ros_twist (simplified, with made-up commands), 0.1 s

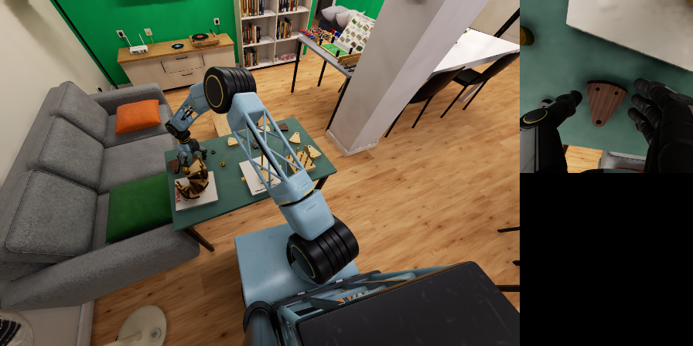R 744 402 796, 0 0 -100, -30 95 0, 88, tips 0 -55 176, 30 55 178, 0 56 178, -30 54 178. Base. Camera 10 186 1638, 54 -14 -83, -25 -97 0

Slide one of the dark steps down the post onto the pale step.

twist: {linear: {x: -0.003, y: 0.005, z: -0.020}, angular: {x: 0.00, y: 0.00, z: 0.00}}
gripper: {position: 0.072}
thumb: {thumb_x: 0.000, thumb_y: 0.000, thumb_z: 0.000}
index: {index_x: 0.000, index_y: -0.039, index_z: 0.000}
middle: {middle_x: 0.000, middle_y: -0.027, middle_z: 0.000}
ring: {ring_x: 0.000, ring_y: -0.035, ring_z: 0.000}
cmd_vel: {linear: {x: 0.000, y: 0.000}, angular: {z: 0.00}}
